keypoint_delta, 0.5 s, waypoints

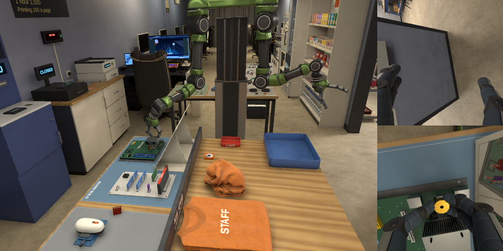R -270 749 1570, 6 100 -2, 97 -6 -23, 12, tips 0 -15 143, 12 13 145, -12 15 145. L 868 501 1477, 65 62 -44, -51 78 35, 126, tips 0 75 145, 12 -74 147, -12 -74 147. Base. Camera 1624, -2 39 92, 100 5 0

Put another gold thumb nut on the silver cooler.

R502500502498501508499500487t500497500i500503500m500502500 L500500500500500499500500499 B500500500
